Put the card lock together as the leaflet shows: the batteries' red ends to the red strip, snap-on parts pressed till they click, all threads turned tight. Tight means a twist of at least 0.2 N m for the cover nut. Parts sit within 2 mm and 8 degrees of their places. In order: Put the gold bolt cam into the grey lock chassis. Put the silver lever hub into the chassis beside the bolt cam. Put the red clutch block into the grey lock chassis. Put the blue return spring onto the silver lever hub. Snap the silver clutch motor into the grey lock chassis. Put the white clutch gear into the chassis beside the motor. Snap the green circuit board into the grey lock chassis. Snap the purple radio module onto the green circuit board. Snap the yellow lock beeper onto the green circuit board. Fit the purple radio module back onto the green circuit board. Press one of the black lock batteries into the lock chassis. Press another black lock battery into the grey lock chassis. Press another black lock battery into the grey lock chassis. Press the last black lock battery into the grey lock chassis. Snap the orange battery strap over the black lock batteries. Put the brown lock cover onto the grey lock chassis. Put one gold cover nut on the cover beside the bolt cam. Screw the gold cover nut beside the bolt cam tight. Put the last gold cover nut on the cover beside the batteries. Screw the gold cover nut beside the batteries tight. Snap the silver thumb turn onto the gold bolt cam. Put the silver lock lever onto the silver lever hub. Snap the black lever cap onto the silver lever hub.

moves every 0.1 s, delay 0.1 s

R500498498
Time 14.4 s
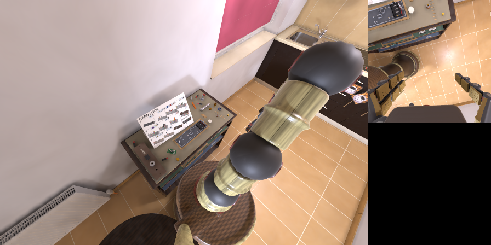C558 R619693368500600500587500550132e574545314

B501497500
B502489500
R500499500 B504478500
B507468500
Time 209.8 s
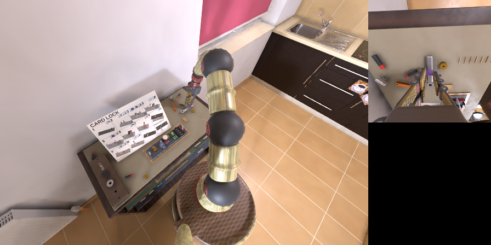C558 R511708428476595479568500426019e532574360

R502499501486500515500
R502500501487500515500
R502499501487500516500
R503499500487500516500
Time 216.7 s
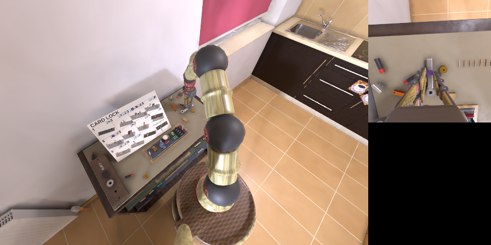C558 R510710427500600500567500426020e524567352

hold
hold
hold
hold
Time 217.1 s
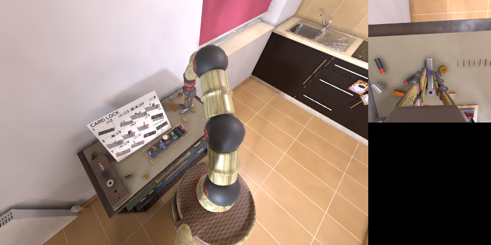C558 R510710427500600500567500426019e524567352

hold
R498490494500497500500
R496484489500493500500
R493482480501488500500
R491487473500483500500
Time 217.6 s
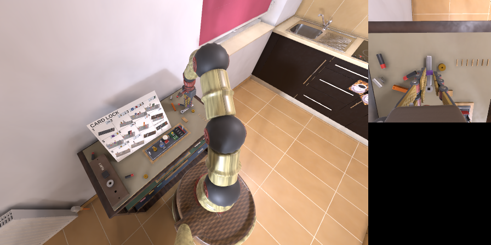C558 R509706425500600500572500430019e524565350

R490491469500481500500
R490493469499481500500
R489495469499481500500
R489495470499481500500
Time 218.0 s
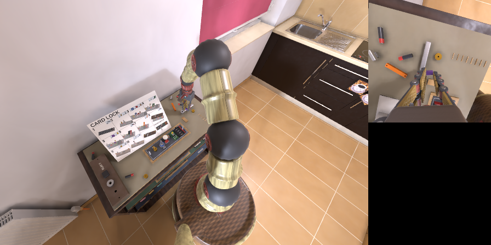C558 R506703413500600500587500451019e522558343

R490495469499481500500
R490495469500480500500
R490495469500480500500
R489495469500481500500
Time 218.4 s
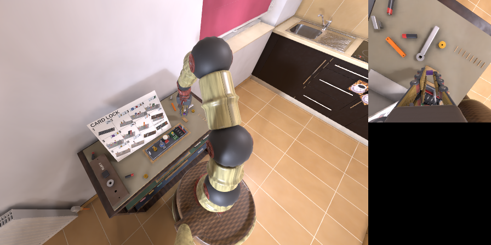C558 R502702401500600500597500477019e521553336

R489495469499481501500
R490496469499481501500
R490495470499481500500
R490495469500481500500
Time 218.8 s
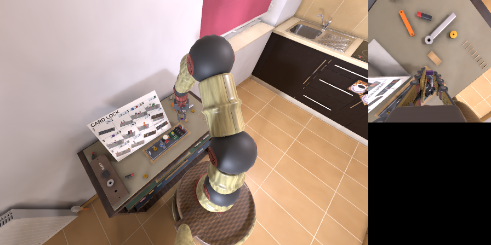C558 R497701389500600500600500504019e519549328

R490495469500481500500
R490496469500481500500
R490496470499481500500
R490497470499481500500
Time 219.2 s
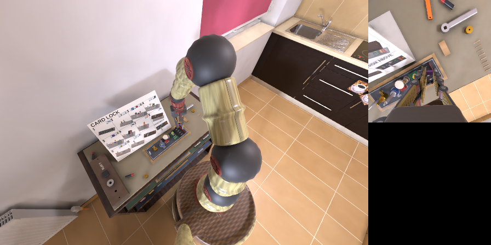C558 R493699377500600501595499530019e518545321

R490499470499481501500
R491503470500480501500
R492509472500481501500
R493514477500482500500
